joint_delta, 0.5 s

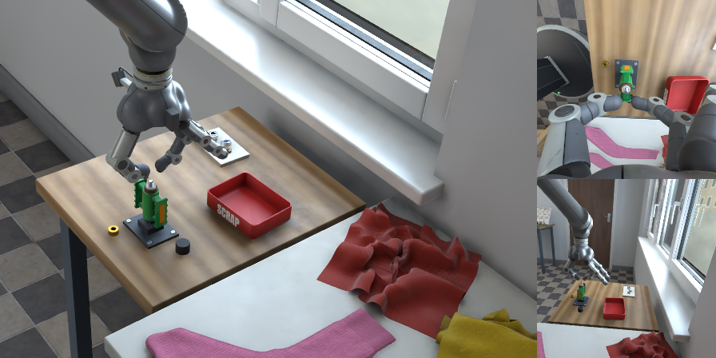R joints 3 20 -14 117 -6 51 -8, 512 -119 129, 0 0 -100, 90 -44 0, 13, tips 0 -19 158, 30 124 157, 0 18 160, -30 123 159. Torso joints 669. Base. Camera -487 -713 1007, 74 29 -60, 42 -91 8

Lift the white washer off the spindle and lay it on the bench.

R504527507511523456506501t500500500i500500501m500500500r500502498 B500500500
